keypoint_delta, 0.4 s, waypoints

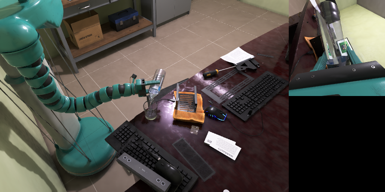R 28 790 804, 100 -4 7, -3 -99 -10, 58. Camera 929, -5 73 68, 100 7 0

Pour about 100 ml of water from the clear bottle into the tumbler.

R500498500499495500499504500
